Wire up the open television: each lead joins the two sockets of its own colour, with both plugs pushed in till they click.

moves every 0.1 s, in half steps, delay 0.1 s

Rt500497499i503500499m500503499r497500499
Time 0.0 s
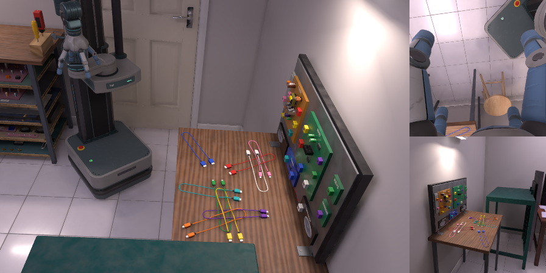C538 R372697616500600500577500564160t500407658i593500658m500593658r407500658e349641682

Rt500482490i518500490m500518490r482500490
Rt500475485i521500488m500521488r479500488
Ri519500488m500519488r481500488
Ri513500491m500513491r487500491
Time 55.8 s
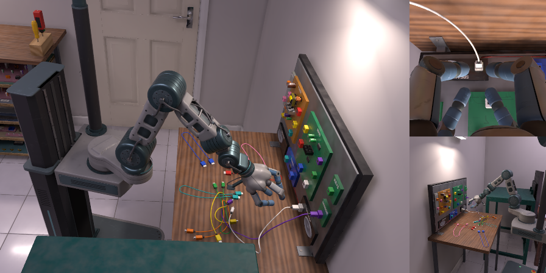C538 R585724460573568500548448571042t500469657i530500657m500530657r470500657e485630468

R497506500499494504500
R493518501497488511500
R487530501496480516500e518506490
R479538504496470521500e524508487
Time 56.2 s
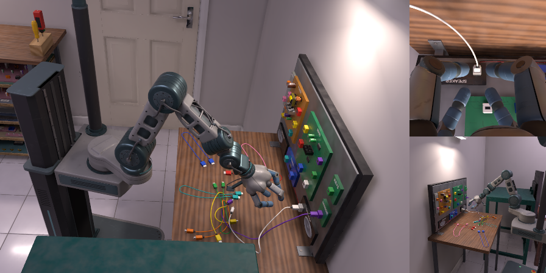C538 R584727461569572504546452575042t500469657i530500657m500530657r470500657e486631467

R472542508496458524500e528512483
R465540510497448523500e528516477
R456534513500440517500e527520473
R448524515504434513500e523520469
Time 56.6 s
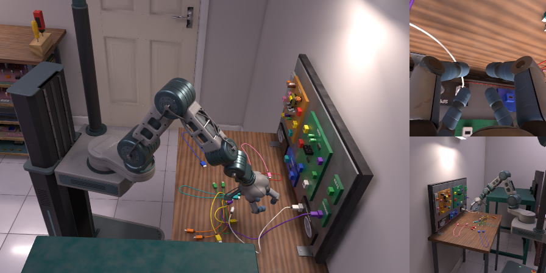C538 R577735463553582521527460588042t500469657i530500657m500530657r470500657e492633464

R441512514504430507500e518522468
R438504511506428500500e514522466
R436498507508432494500e510522467
R439492504510438490500e506522469
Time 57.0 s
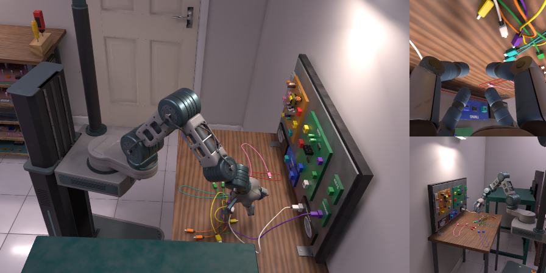C538 R564738466533583545482458589042t500469657i530500657m500530657r470500657e495637458

R445490501510446487500e501520473
R453490499509458489500e500516480
R467494499506472492500e500512486
R483498500503484494500
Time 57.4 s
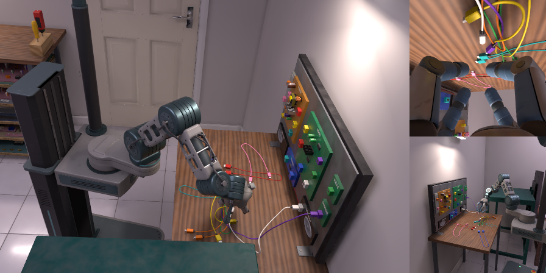C538 R552736467521577560449457574042t500469657i530500657m500530657r470500657e496641453

R494500500501494499500
hold
hold
R500518500
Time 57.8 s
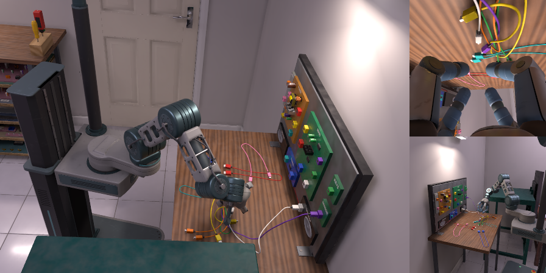C538 R551736467520577561445457572042t500469657i530500657m500530657r470500657e496642451

R500536500
R500544500
R500536500
R499522501
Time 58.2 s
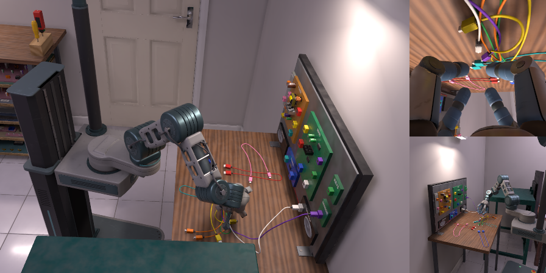C538 R551743467520576561445456572042t500469657i530500657m500530657r470500657e498644450

hold
hold
hold
R503518506499502501500t500504500i497500500m500496500r504500500
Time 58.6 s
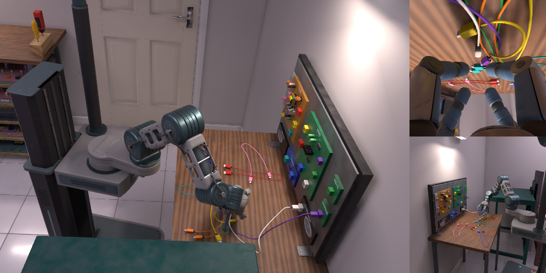C538 R551744467520577561445457572042t500469657i530500657m500530657r470500657e498645449

R506536511499502504500
R506542514t500501500i499500500m500499500r501500500
R504538507497502503500t500507497i490500496m500489496r511500496
R500530503t500501500i499500501m500499500r501500500
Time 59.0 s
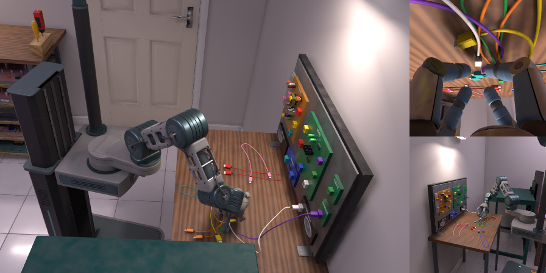C538 R552751469519577561447456572037t500472657i528500657m500528657r473500657e501648449

R500524503t500507498i491500497m500490497r510500497
R500514500500500500500t500511495i485500493m500484492r516500492
Rt500498501i503500502m500504502r496500502
hold
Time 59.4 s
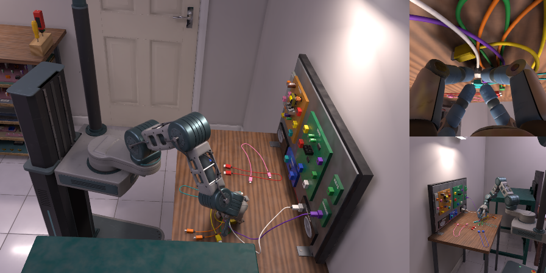C538 R552756469518578560448456573015t500480654i518500653m500515652r486500652e503651448

Rt500492504i510500505
Ri505500502m500506502r494500502
Rt500499500i502500500
hold
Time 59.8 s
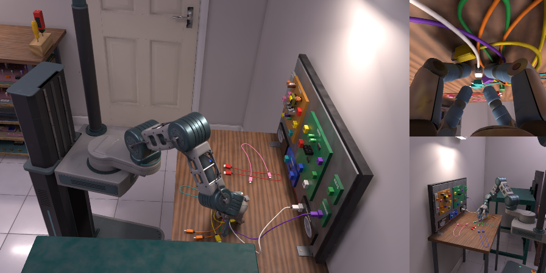C538 R552756469519578560448456573034t500473658i527500658m500526657r474500657e503651448

hold
R500500500500498500500t500501500i499500500m500499500r501500500
R499502501501496501500t500505500i495500500m500495500r505500500
R497502503501494501500
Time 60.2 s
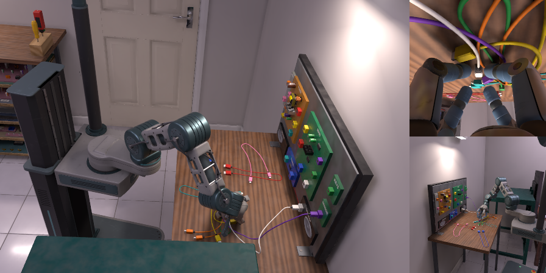C538 R552755469518578560447456573035t500473657i527500657m500527657r474500657e503651448

R500502503500494500500t500505500i495500500m500495500r505500500
Rt500505500i495500500m500495500r505500500
Rt500504499i494500498m500494498r506500498
R500502500t500514493i479500489m500479489r521500489
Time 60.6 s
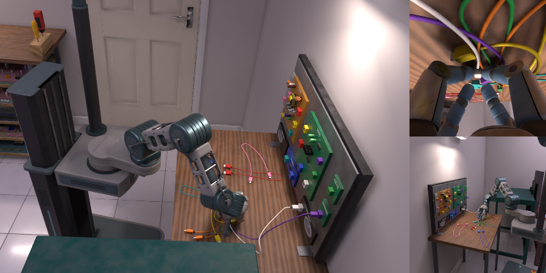C538 R552756470516578561445456571022t500480658i521500658m500520657r480500657e504652448

Rt500523486i466500478m500467478r533500478
Rm500472481r528500481
Rt500519490i471500482m500480487r520500487
Rt500518491i472500483m500481488r519500488
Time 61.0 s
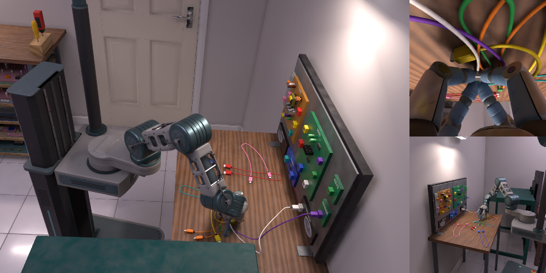C538 R552756470516578561445456571007t500483655i517500656m500509652r491500652e504652448

Rt500517491i473500483m500482488r518500488
Ri474500484m500483489
Rt500515492i476500486m500485490r516500490
Rt500514492i477500487m500486491r514500491
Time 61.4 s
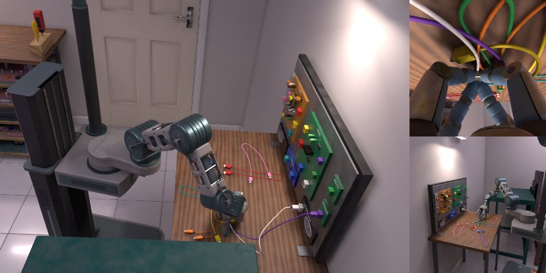C538 R552756470516578561445456571007t500483656i517500656m500509652r491500652e504652448

Rt500513493i479500488m500487492r513500492
Rm500488493r512500493
Rt500512494i480500489
Rm500489493r511500493
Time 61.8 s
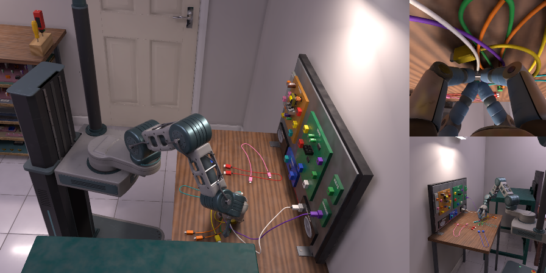C538 R552756470516578561445456571008t500483656i517500656m500509653r491500653e504652448

Ri481500489
Ri481500490m500490494r511500494
Rt500511494r510500494
Ri482500490
Rt500518490i472500483m500481487r519500487
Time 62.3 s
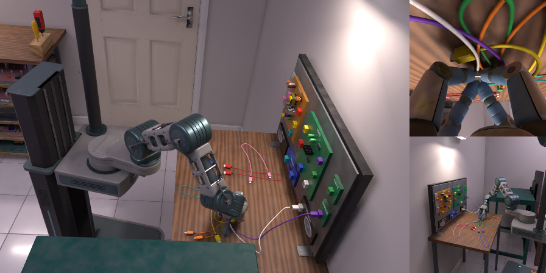C538 R552756470516578561445456571008t500483656i518500656m500510653r491500653e504652448

Rt500523486i465500475m500474480r526500480
Rt500524485i464500474m500473479r527500479
hold
hold
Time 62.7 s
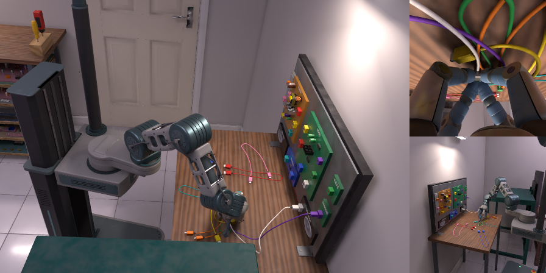C538 R552756470516578561445456571006t500483655i517500656m500509652r492500652e504652448

Rt500524485i464500473m500473479r527500479
hold
hold
Rt500523487m500511505r488500505
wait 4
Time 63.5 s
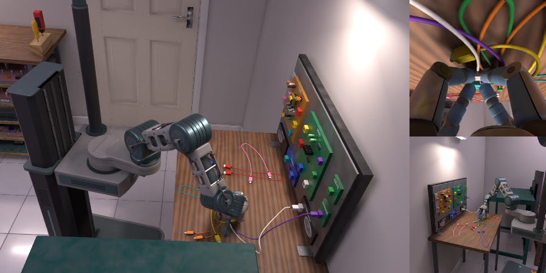C538 R552756470516578561445456571016t500483656i517500656m500518657r481500657e504652448

hold
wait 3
R500468500
R503436500497504500500
R514420500490516501500
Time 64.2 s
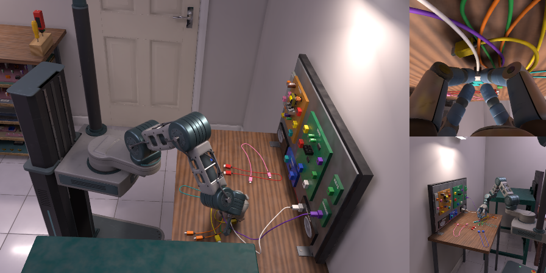C538 R552752469516578561445456571017t500483656i517500656m500519657r480500657e503650448

R531424500483528503500
R544448501475538503500
R549476502469546503500
R549494499466548500500
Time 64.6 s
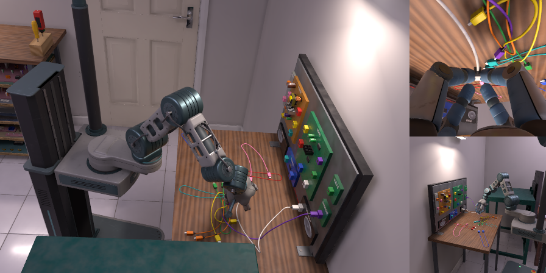C538 R559739469527586544464467587017t500483656i517500656m500519657r480500657e497638461

R548500497463546497500
R542500494460544494500
R538500493459540490500
R531500492455538486500
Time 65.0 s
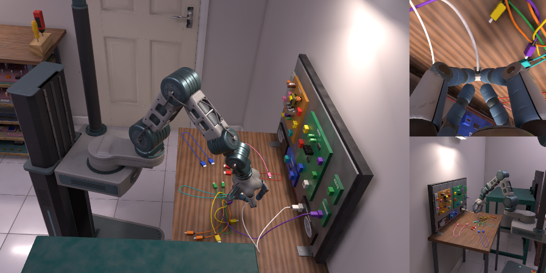C538 R569739467539592510494492599017t500483656i517500656m500519657r480500657e495632480

R527500490453534484500
R523496492451530482500
R520496494449526477500
R517492497448520476500
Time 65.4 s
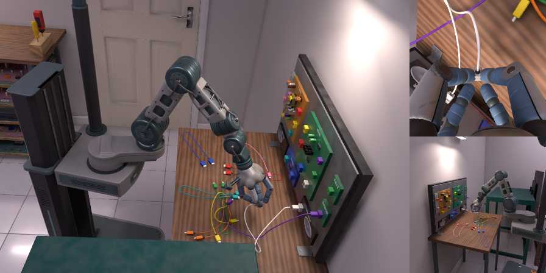C538 R575738464548583471519523596017t500483656i517500656m500519657r480500657e496632497

R514486500448516473500
R511478503446510472500
R510472510445506470500
R508462517446500469500
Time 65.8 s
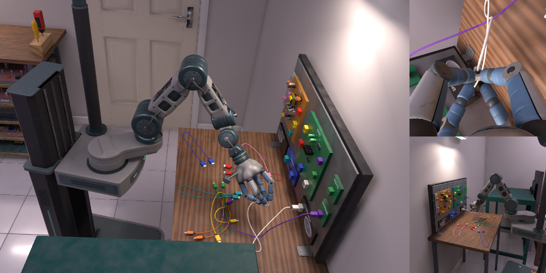C538 R578733464557556440535549580017t500483656i517500656m500519657r480500657e504637513

R508452523448494470500e538576578
R518446527448490470500
R531448528451490473500
R554462523462490479500
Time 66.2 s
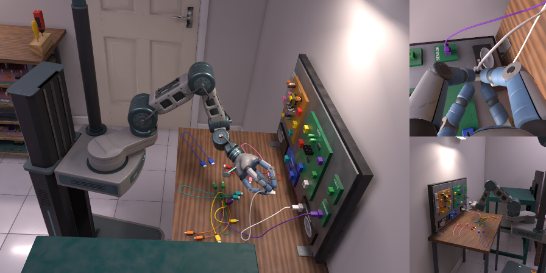C538 R580723467567523430544564563017t500483656i517500656m500519657r480500657e512651528

R568476514475494486500e525560511
R568488506487498493500
R558496504494500497500
R535502499
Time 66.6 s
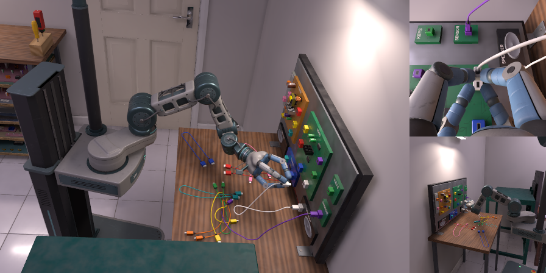C538 R593716471572502431549570552017t500483656i517500656m500519657r480500657e518663532

hold
R500500500500498500500
hold
hold
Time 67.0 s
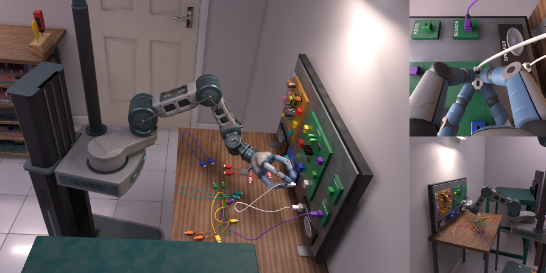C538 R597716471572501431549571552017t500483656i517500656m500519657r480500657e519665531

hold
hold
hold
hold
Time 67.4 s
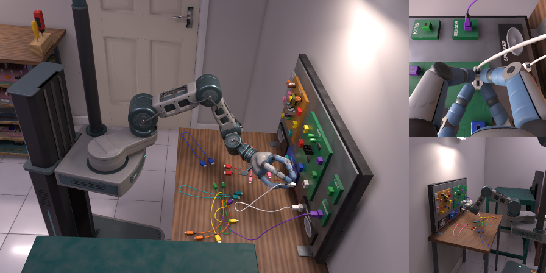C538 R598716471572501431549571552017t500483656i517500656m500519657r480500657e519665531

hold
hold
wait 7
R514500503
R530502507
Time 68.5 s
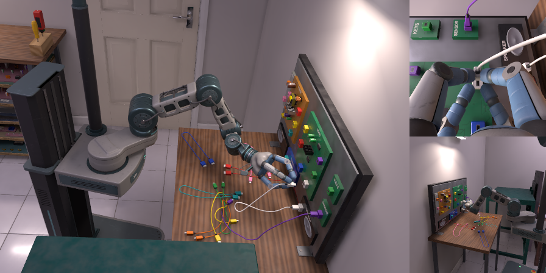C538 R598716471572501431549571552017t500483656i517500656m500519657r480500657e519665531

R534502506500498500500
R525500503
R516498501
R510500501
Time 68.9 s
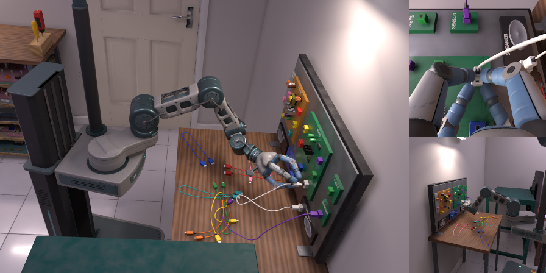C538 R603717472573501431548571552017t500483656i517500656m500519657r480500657e521666531

R508500500
R507500499
R506500500
R507500501
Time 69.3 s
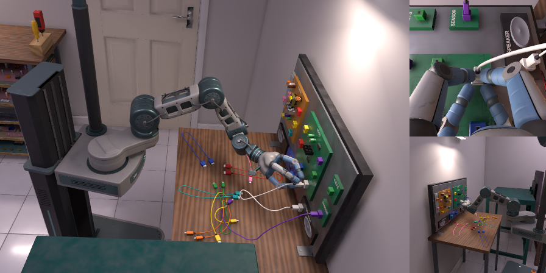C538 R605717472573501431548571552017t500483656i517500656m500519657r480500657e522667531

R510500501
R511500500
R514500500
R517500500
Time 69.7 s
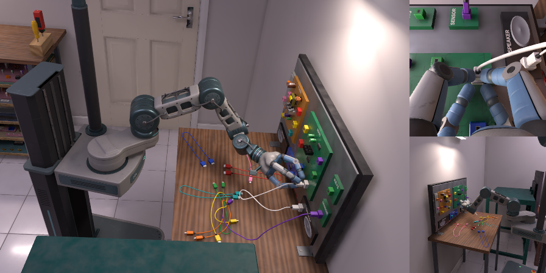C538 R606717473572501431548571552017t500483656i517500656m500519657r480500657e522667531

R520500500
R520500500
R520500500
R520500500
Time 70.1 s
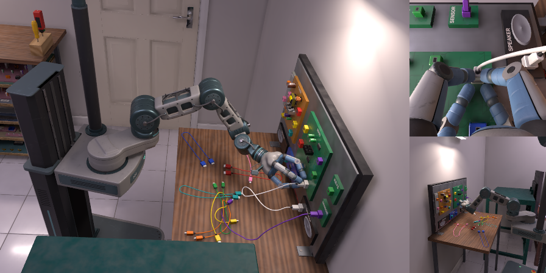C538 R607717472572501431549571551017t500483656i517500656m500519657r480500657e523668531

hold
R520500500
hold
hold
R508502500t500512494i480500489
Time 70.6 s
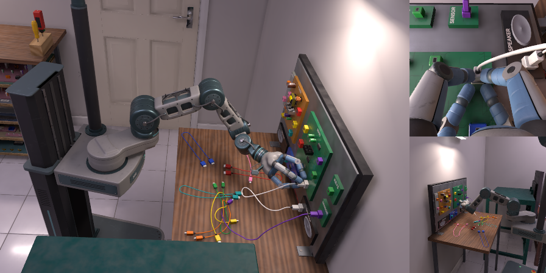C538 R608717472572501430549571551017t500483656i517500656m500519657r480500657e523668531

R499502499t500501500i499500500
R496502499t500498500i502500500m500502500r498500500
R490500499t500496500i504500500m500505500r495500500
R467500504t500492499i509500499m500509500r491500500
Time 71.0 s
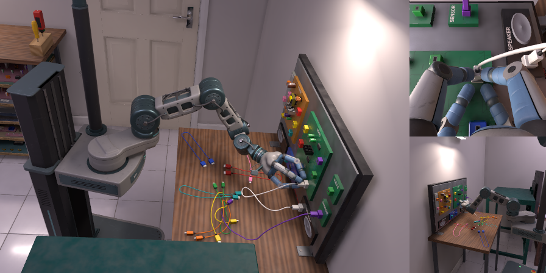C538 R607717473573501432548570552021t500480657i519500657m500520657r479500657e522668531

R442500515t500490500i510500500m500508500
R426498534t500492501m500506500
R421500545501502499500t500496501i504500501e455492551
R424504548511512489500e445508564
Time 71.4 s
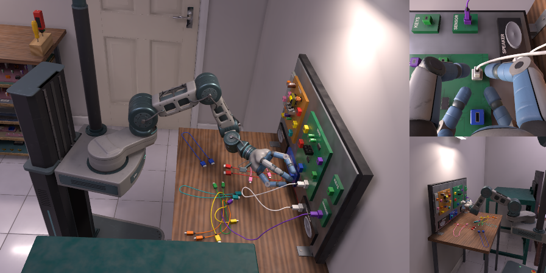C538 R595717477573501432548570552039t500471657i529500657m500529657r471500657e519665535

R435510545521522479500e448526566
R459514532528530472500e463534557
R480516517534532466500e483534540
R491518511535534465500
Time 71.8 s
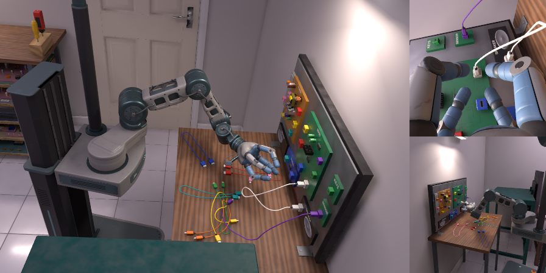C538 R583719485562502422566553554040t500470657i529500657m500529657r471500657e509668547

R493518513535534465500
R493520516537532466500
R493522516537532466500
R493524518537532466500
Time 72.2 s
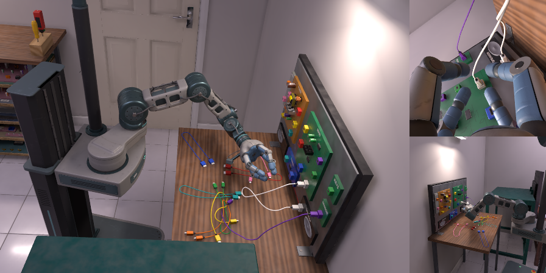C538 R581723487544511411587519545040t500470657i529500657m500529657r471500657e509675552

R493524521535532468500
R493524524535532468500
R493526527535532468500
R494528531537534469500
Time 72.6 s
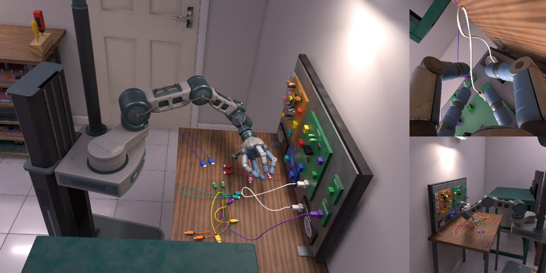C538 R579729492527527407596487524040t500470657i529500657m500529657r471500657e511680555

R494528534537534469500e521506499
R494528537538534470500e533480490
R494528540538534473500e533468482
R494528542538536473500e527470473
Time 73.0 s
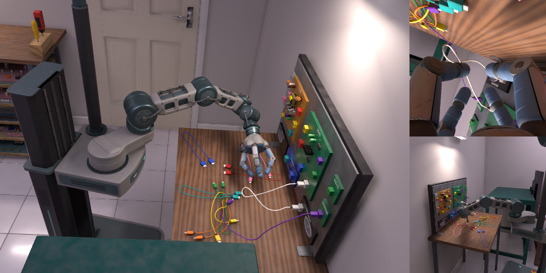C538 R577736500512547413593463493040t500470657i529500657m500529657r471500657e516681555

R493528547540536475500
R493528547541536476500
R494524551540534477500e501478490
R494520542533530482500e496470490
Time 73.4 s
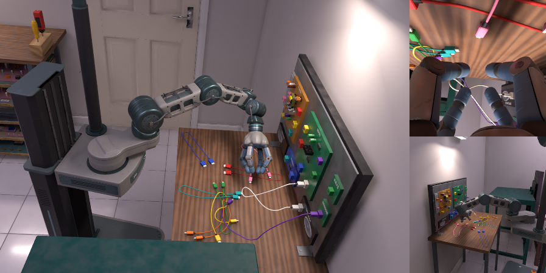C538 R576742511502569428578454458040t500470657i529500657m500529657r471500657e519677551

R497518528525524486500
R497510517
R499502507506504497500
hold
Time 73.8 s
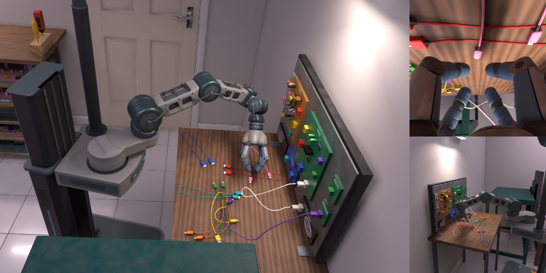C538 R575746517499579438567455441040t500470657i529500657m500529657r471500657e518672550

hold
hold
R503518492500498503500
R503536483
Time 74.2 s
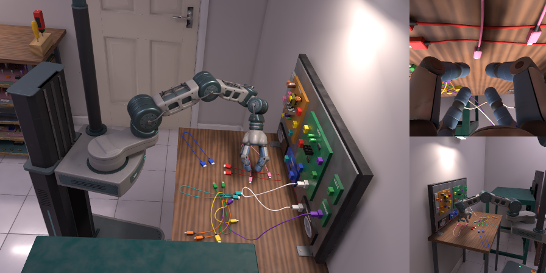C538 R575746517499579439567455441040t500470657i529500657m500529657r471500657e518672550

R503542483500500503500
R501536493
R501530499
R501524499
